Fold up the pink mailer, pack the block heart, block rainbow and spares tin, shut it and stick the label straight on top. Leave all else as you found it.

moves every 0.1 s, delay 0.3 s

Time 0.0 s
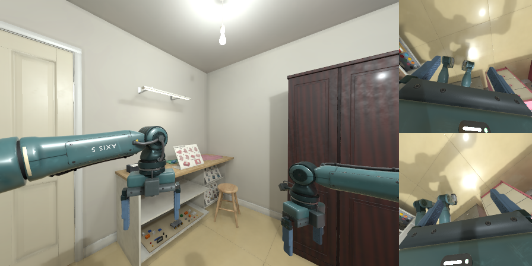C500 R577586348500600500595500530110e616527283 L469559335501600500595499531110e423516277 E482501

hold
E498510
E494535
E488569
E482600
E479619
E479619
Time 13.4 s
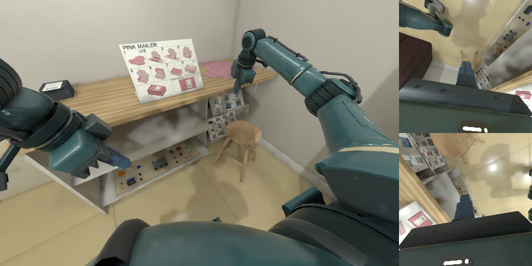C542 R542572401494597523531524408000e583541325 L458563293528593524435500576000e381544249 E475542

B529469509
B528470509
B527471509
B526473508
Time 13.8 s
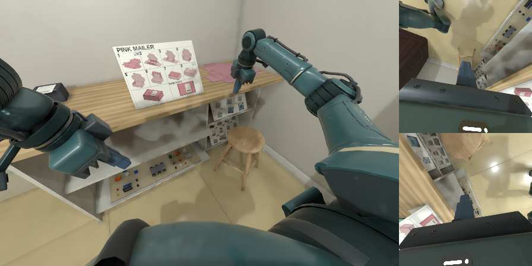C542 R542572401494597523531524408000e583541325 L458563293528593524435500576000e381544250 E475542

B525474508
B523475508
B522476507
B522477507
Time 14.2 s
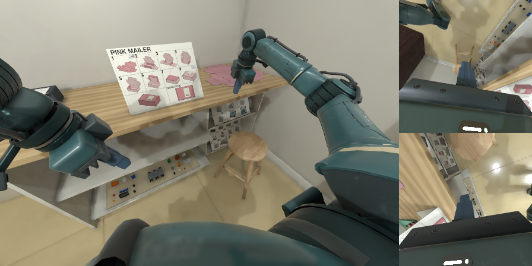C542 R542572401494597523531524408000e583541326 L458563293528593524435500576000e381544250 E475542

B520479506
B519480506
B518481506
B516483506
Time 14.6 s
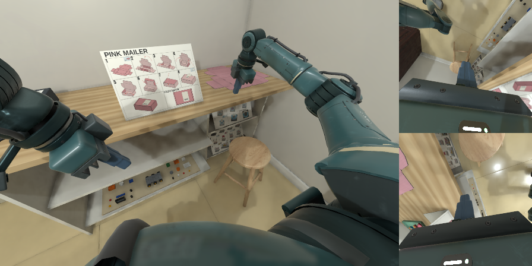C542 R542572401494597523531524408000e583541326 L458563293528593524435500576000e381544250 E475542

B515484505
B513486504
B512487504
B511489503
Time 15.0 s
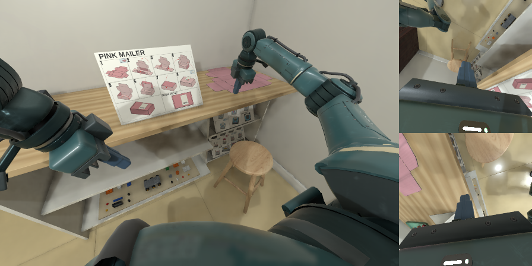C542 R542572401494597523531524408000e584541327 L458563293528593524435500576000e381544251 E475542

B510490503
B508491502
B506493502
B505494502
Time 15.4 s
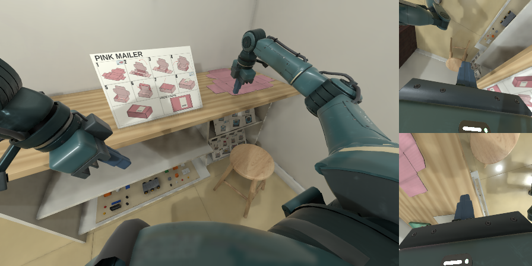C542 R542572401494597523531524408000e583541327 L458563293528593524435500576000e381544251 E475542

B504496502
B503497501
hold
hold
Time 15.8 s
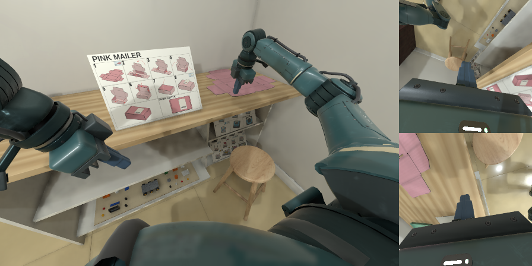C542 R542572401494597523531524408000e584541327 L458563293528593524435500576000e381544251 E475542

hold
hold
B505497501
B513492503
B523487506
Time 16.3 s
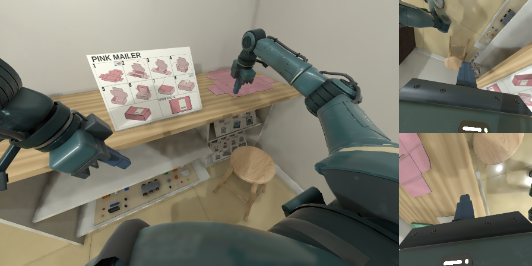C542 R542572401494597523531524408000e584541328 L458563293528593524435500576000e381544251 E475542

B533481509
B542477511
B549472512
B554469514
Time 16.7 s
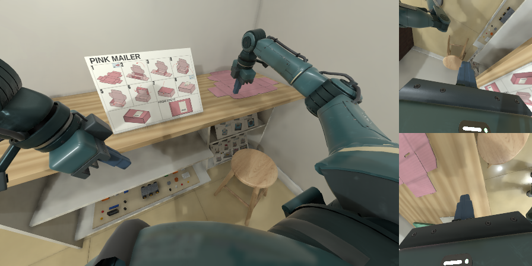C542 R542572401494597523531524408000e584541325 L458563293528593524435500576000e381544250 E475542

B558468515
B559467515
B559467515
B556468515
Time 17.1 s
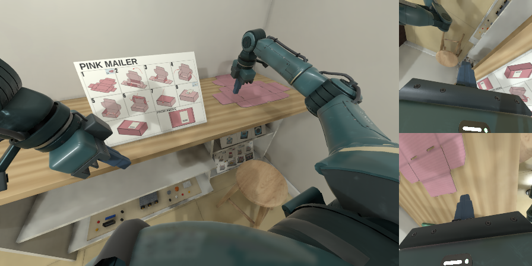C542 R542572401494597523531524408000e584541324 L458563293528593524435500576000e381544249 E475542

B552471513
B546474512
B539479510
B530483508
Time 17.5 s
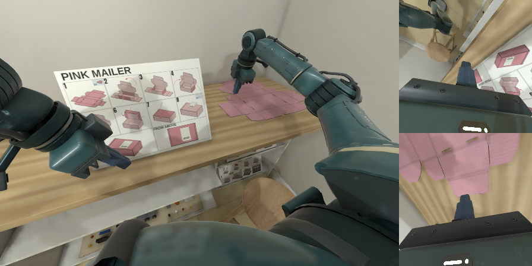C542 R542572401494597523531524408000e584541324 L458563293528593524435500576000e381544249 E475542

B521488505
B511494503
hold
hold
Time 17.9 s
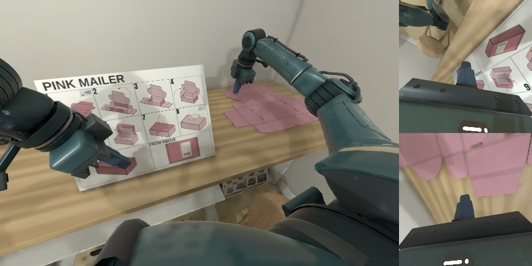C542 R542572401494597523531524408000e584541326 L458563293528593524435500576000e381544250 E475542

hold
hold
hold
R499502500
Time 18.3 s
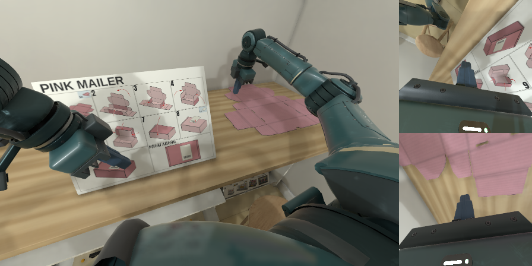C542 R542572401494597523531524408000e584541328 L458563293528593524435500576000e381544252 E475542

R495514499
R490528499
R488535499
R487535499
R488533499
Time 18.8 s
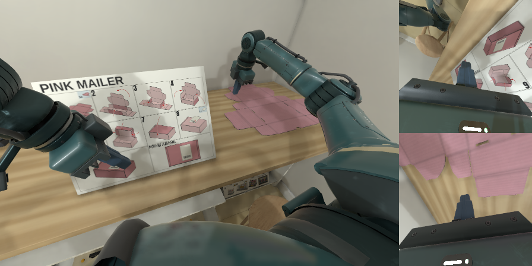C542 R542572401494597523531524408000e584542328 L458563293528593524435500576000e381544252 E475542

R489532499
R493526499
R497518500
R500509500
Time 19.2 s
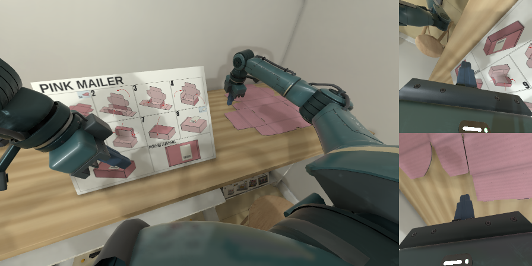C542 R536589400494597523531524408000e583548327 L458563293528593524435500576000e381544251 E475542

hold
hold
R507504486
R514504471e530498484
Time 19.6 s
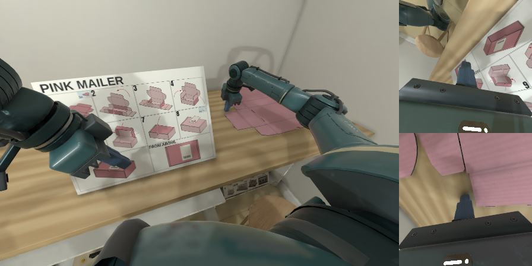C542 R534596400494597523531524408000e582551327 L458563293528593524435500576000e381544252 E475542

R519505462e537497478
R519505461e535495477
R519505462
R519506462
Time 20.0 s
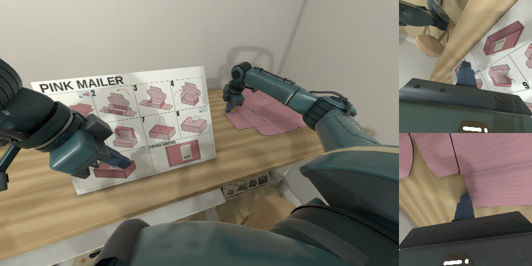C542 R537596395493597524531525408000e588551324 L458563293528593524435500576000e382544251 E475542

R520506462
R521506462
R523506462
R525506463498500500500
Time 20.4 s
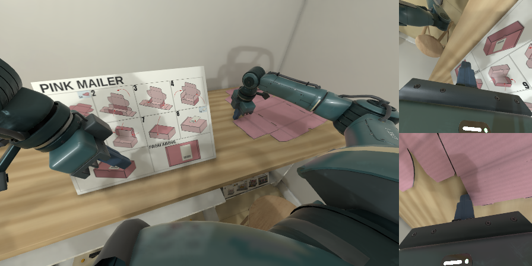C542 R543596383493597525530526408000e602548315 L458563293529593524435500576000e382544251 E475542

R525506463
R526506463497500499500
R525507463
R525507463
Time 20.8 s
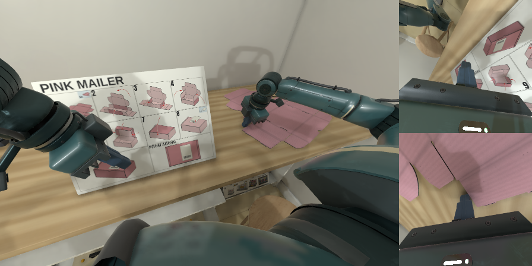C542 R551596369493596525530526408000e613544303 L458563293529593524435500576000e382544251 E475542

R526507462
R524506465
R516503478
R508498493
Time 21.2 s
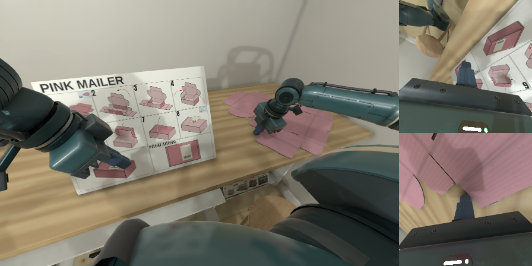C542 R560595355491596526531527409000e621536288 L458563293529593524435500576000e382544251 E475542

R501488504
R498479508499500500500
R498484505
R500494502
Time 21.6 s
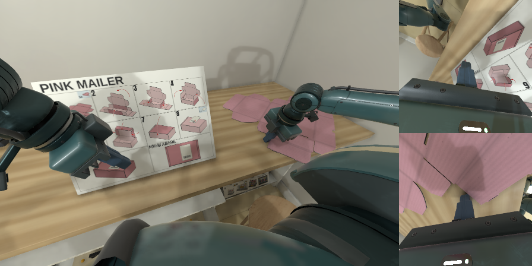C542 R567595345492597524531525408000e624531279 L458563293528593524435500576000e381544252 E475542

hold
R500500500
R501500504500499499500
R511500523503495495500
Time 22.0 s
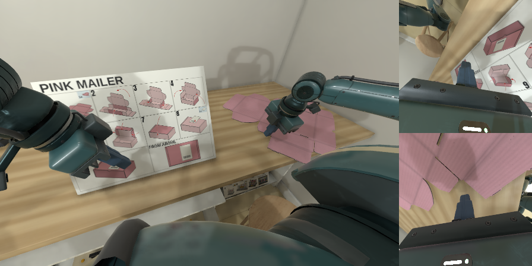C542 R566589347492597523531524408000e623532281 L458563293528593524435500576000e381544251 E475542

R521499543506492491500
R526499553508490489500
R526498555508489488500
R527498555508489487500
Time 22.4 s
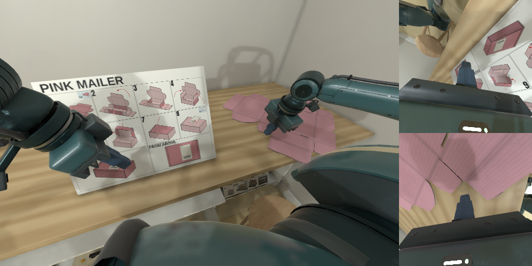C542 R568589351494597524534525409000e623533283 L458563293528593524435500576000e381544252 E475542

R527498555508489487500
R527498555509489488500
R526497556509489488500
R526497556509489487500
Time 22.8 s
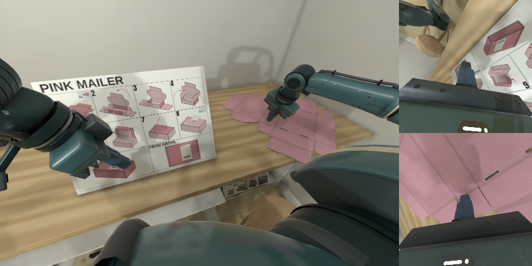C542 R579589374506594534552526419000e619538293 L458563293528593524435500576000e381544251 E475542

R526497556509489487500e483508524
R526497556509489488500
R526495556509489488500
R526496556509489488500
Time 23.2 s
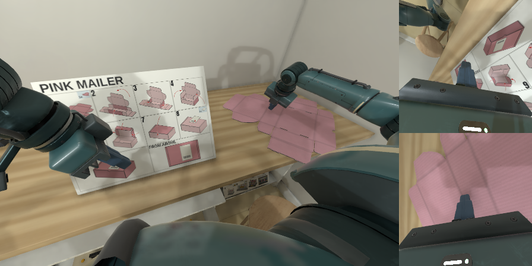C542 R590588397515587546568524431000e613544303 L458563293528593524435500576000e381544251 E475542

R525497555509489488500
R521503545508491489500
R515509533506494492500
R508506518
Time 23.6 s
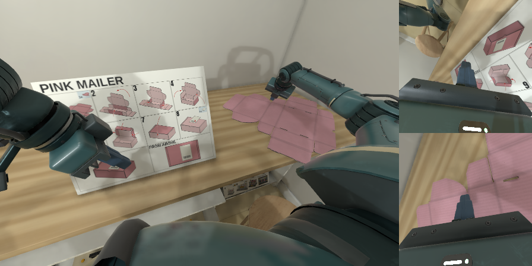C542 R600587420521578558582518446000e603548314 L458563293528593524435500576000e381544251 E475542

R503502506502499498500
R501499501
hold
hold
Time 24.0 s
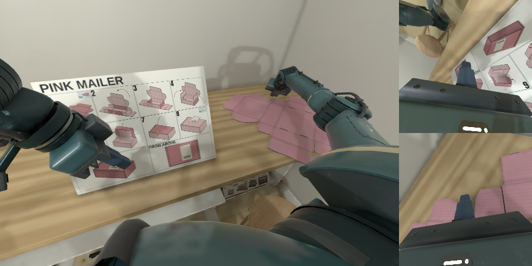C542 R607590434523572566588512455000e591550322 L458563293528593524435500576000e381544251 E475542

R500505500
R500511499
R500514499
R500512499
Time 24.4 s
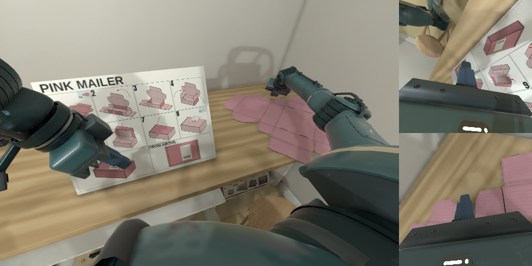C542 R607590434524571567589512456000e591550322 L458563293528593524435500576000e381544251 E475542

R500508499
hold
hold
R498504492
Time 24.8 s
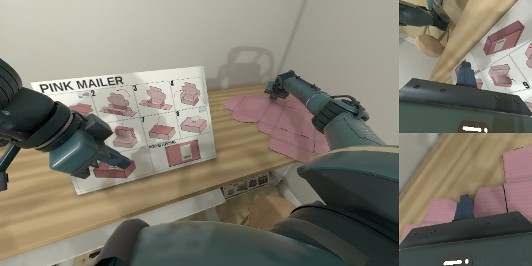C542 R607595434524571567589512456000e591552322 L458563293528593524435500576000e381544251 E475542

R497505484
R501506475497502502500
R506506471494504503500
R510506469492505503500
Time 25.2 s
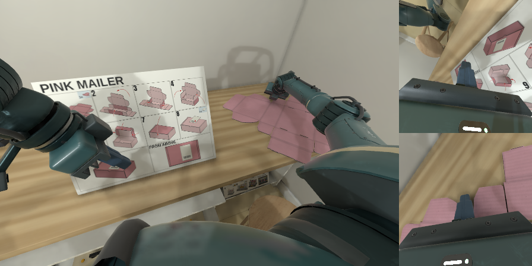C542 R607595433524570567589512456000e593552321 L458563293528593524435500576000e382544251 E475542

R511506468492505503500
R512506468493505503500
R512505471494504503500
R509502485495503502500
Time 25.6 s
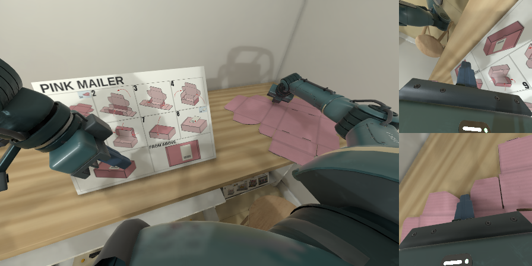C542 R608595423524573564587514452000e603551313 L458563293528593524435500576000e382544252 E475542

R507497500
R506489508
R508484508
R521488502499502501500
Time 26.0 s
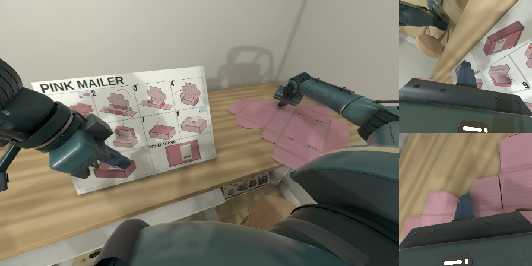C542 R612595414524578557583514446000e609548308 L458563293528593524435500576000e381544252 E475542

R535496497497503502500
R543499495496504503500
R540500495497504503500
R525500497498503502500
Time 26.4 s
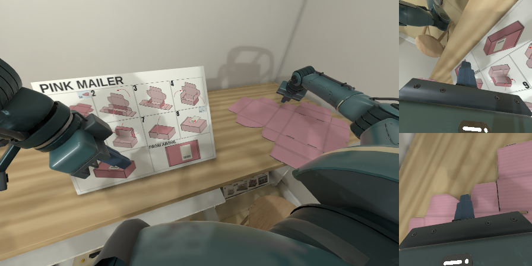C542 R615590416524579556583513446000e606548310 L458563293528593524435500576000e381544251 E475542

hold
hold
R500500500
hold
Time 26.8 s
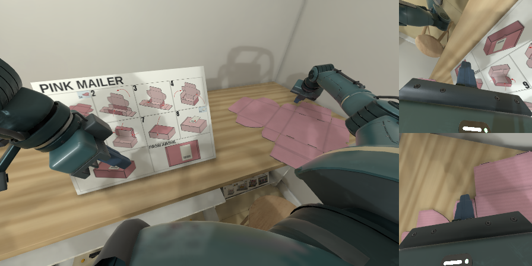C542 R632590414524583550579514440000e604547312 L458563293528593524435500576000e381544251 E475542

hold
R505506506505500498500
R509511510508500496500
R508514507506500497500
R503513503
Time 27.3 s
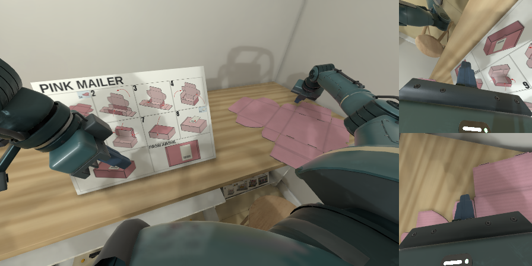C542 R632590414524583550579513440000e604547313 L458563293528593524435500576000e381544251 E475542

R500508501
hold
hold
R500505485497504504500e512492488
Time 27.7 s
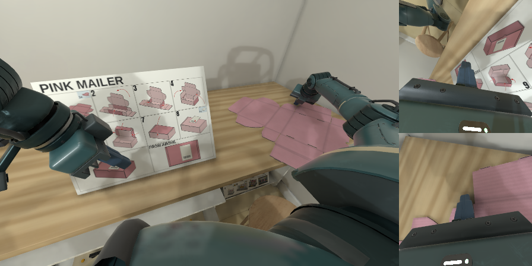C542 R635595417527578557579515441000e604550312 L458563293528593524435500576000e381544252 E475542

R500506470496507508500
R501506460494509510500
R501506459493509510500
R500507459493510510500
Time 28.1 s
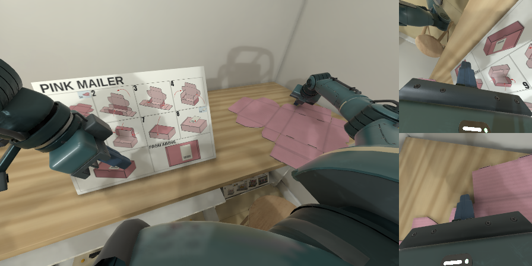C542 R635594415527578556578516440000e606548310 L458563293528593524435500576000e382544251 E475542

R499507459493510510500
R498507458493509511500
R497507457492509511500
R496507457492509510500
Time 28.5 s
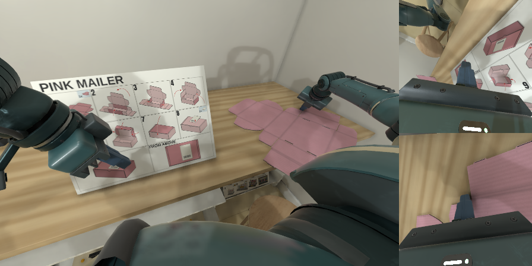C542 R635594400522585548567523429000e616542299 L458563293528593524435500576000e382544252 E475542

R496507458492509510500
R495507457492509510500
R494507457492509510500
R493507457493509510500
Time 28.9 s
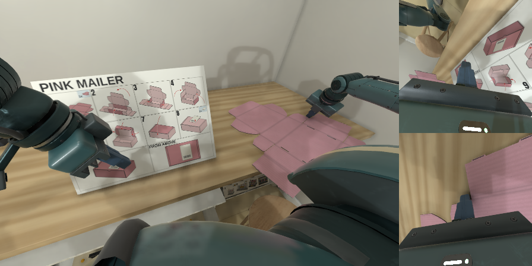C542 R634594384516590540553527420000e621535287 L458563293528593524435500576000e382544252 E475542

R494507460493509510500
R497503476494506507500
R499498492
R500486501
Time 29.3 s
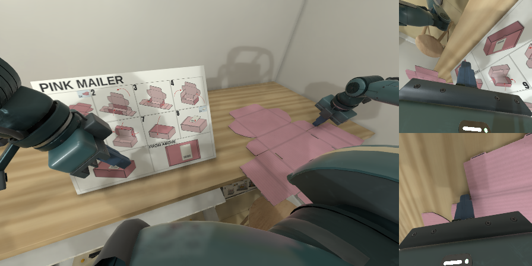C542 R632595368507594532538527412000e624528276 L458563293528593524435500576000e382544252 E475542

R500475501
R501481500
R501493500
hold
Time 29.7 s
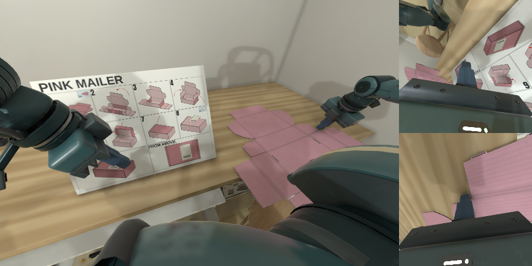C542 R631594362503596528532525409000e624526273 L458563293528593524435500576000e381544251 E475542

hold
R474499494497496503500
R448498488493492506500
R436497485492490507500
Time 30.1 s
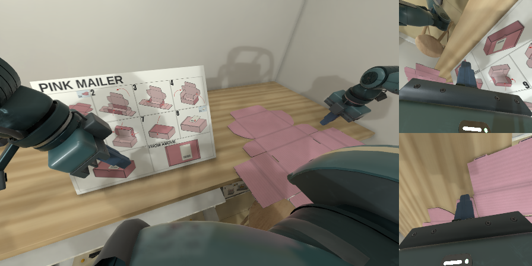C542 R632588362503596527532525408000e624525273 L458563293528593524435500576000e381544252 E475542

R438498485492490507500
R437498485491490508500
R438497485491491508500
R438497485491491507500
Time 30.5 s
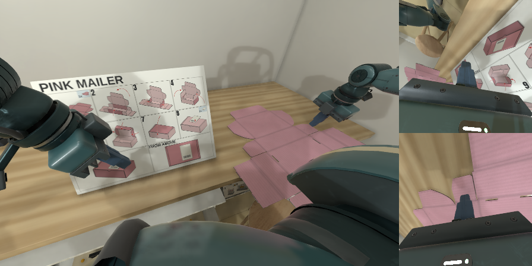C542 R618587359496598521537521410000e624525273 L458563293528593524435500576000e382544252 E475542

R438497485491490507500
R438497485492490508500
R443497486492491508500
R465498491
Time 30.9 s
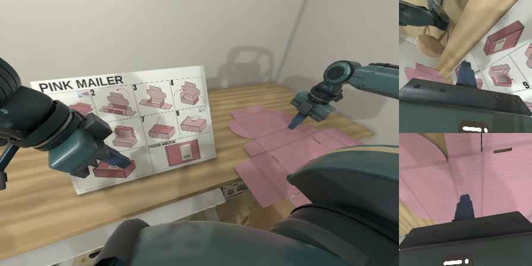C542 R588586352482598506549514414000e624527278 L458563293528593524435500576000e381544252 E475542

R488499497498498502500
R499500500
hold
hold
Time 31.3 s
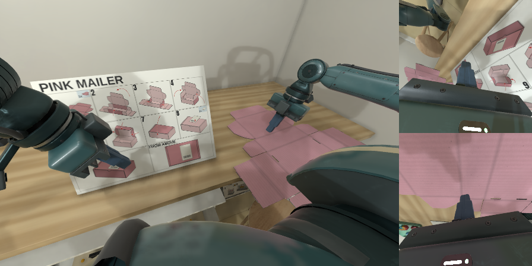C542 R566585347474596493557510419000e621533287 L458563293528593524435500576000e382544251 E475542

R500495500e500495500 L500495500e500494500
R500487500e500488500 L500487500e500487500
R501479500e500483500 L500479500e500480501
R501478500e500483500 L500478500e501481501
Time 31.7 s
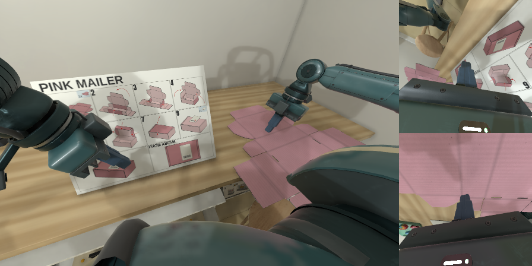C542 R565585347473596493558510419000e621533287 L458563293528593524435500576000e381544252 E475542

R500480500e500482500 L500480500e500481501
R499483500e500483500 L500483500e500483500
R500485500e500484500 L500485500e500484500
R500486500e500485500 L500486500e500486500
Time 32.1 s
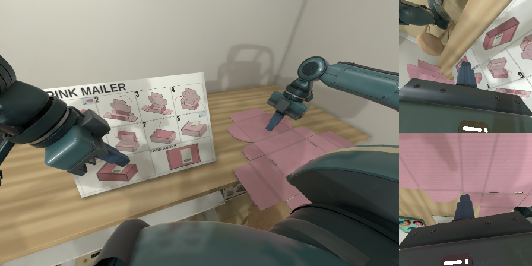C542 R566583347473596493558510419000e621533287 L458561293528593524435500576000e382543252 E475542

R500491500e500485500 L500491500e500488498
hold
hold
L500501500
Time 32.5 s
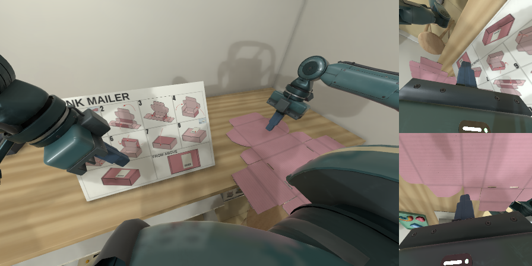C542 R565583347473596493558510419000e621533287 L458561293528593524435500576000e382542252 E475542

hold
hold
B498500495
B494499484
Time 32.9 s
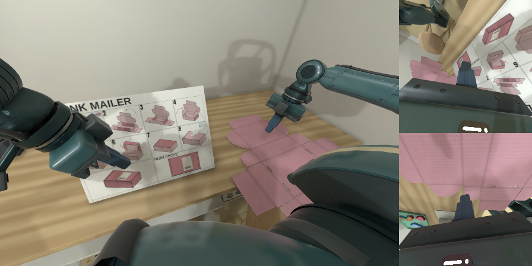C542 R565585347473596493558510419000e621534287 L458563293528593524435500576000e381544251 E475542

B488498470
B483497456
B479496444
B476496435
